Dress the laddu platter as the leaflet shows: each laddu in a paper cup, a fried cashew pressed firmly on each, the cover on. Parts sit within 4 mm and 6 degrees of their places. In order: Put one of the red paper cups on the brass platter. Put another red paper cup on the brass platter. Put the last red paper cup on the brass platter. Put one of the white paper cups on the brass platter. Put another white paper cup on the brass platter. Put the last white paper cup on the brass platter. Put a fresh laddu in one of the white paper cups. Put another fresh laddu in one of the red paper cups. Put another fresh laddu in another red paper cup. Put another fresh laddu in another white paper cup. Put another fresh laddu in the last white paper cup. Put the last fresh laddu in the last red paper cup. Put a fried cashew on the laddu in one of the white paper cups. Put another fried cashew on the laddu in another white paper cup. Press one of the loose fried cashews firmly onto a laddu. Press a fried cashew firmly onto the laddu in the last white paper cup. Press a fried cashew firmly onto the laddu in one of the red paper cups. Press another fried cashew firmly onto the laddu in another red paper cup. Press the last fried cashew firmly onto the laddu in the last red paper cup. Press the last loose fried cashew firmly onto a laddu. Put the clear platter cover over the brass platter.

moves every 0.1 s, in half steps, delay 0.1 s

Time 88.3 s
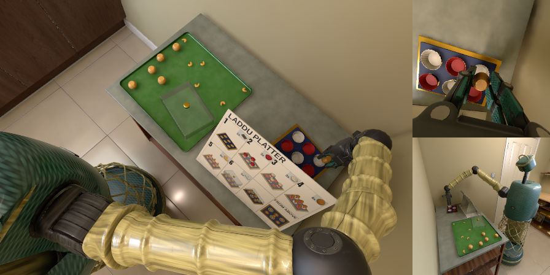C573 R628715292499600501561501421032e547593227

R489498504
hold
R488494506
hold
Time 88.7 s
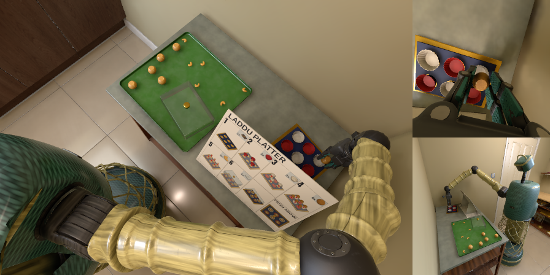C573 R628716292500600501561501421032e546591228

hold
hold
hold
R496502502
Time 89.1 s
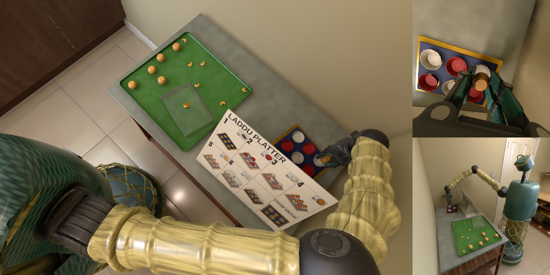C573 R627715292500600500561500421032e545590228

R496502502
hold
hold
R502504501
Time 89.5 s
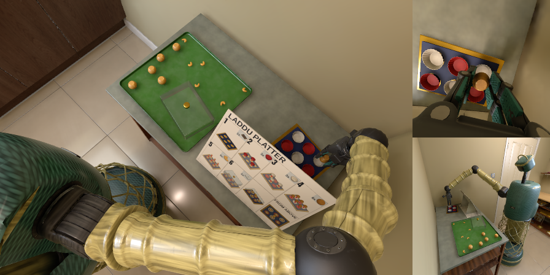C573 R627715293500600500561500421032e546591228

hold
R501508498
R502518497
R504530495
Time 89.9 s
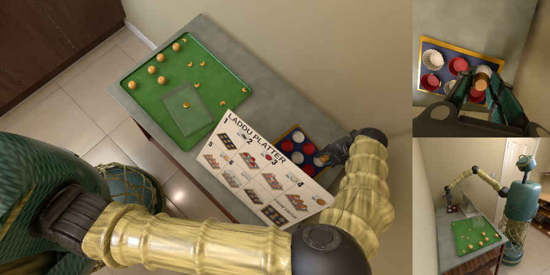C573 R627715293500600500561500421032e547592228

R504542495
R502544497
R501534498
R503522500
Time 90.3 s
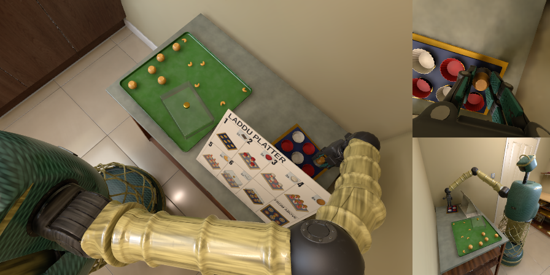C573 R627724292500600500561500421032e550598228

R500514500
hold
R498512499
hold
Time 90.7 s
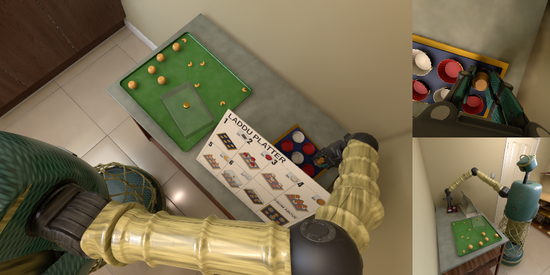C573 R627724292500600500561500421032e550599229

hold
hold
R500512500500500500510
R500512500500500500509
hold
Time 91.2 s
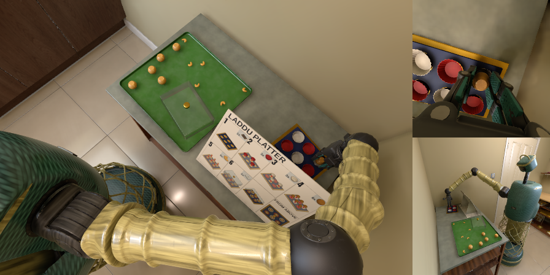C573 R627724292500600500561500421035e550599229

hold
R497504500
R497494500
R497472500500500500507e490480500
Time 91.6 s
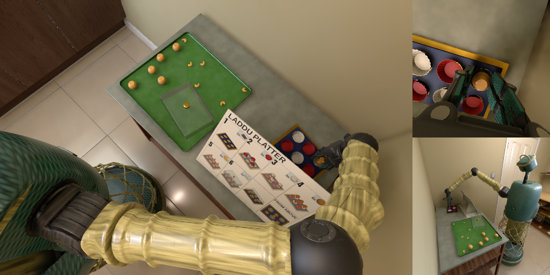C573 R627725292500600500561500421040e550599229

R494438501
R483412510
R461402518
R440406530e463440500
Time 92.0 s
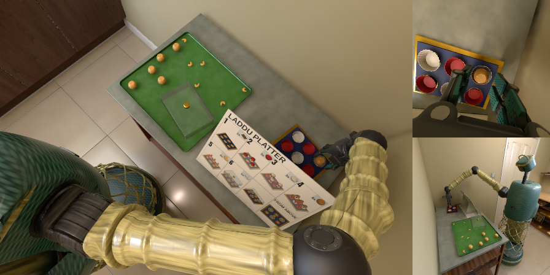C573 R627715292500600501561501421048e546592227

R420420543498496499500e464444505
R406438552498494499500e470458507
R395454556498490499500e478470506
R395468556499486502500e487482508
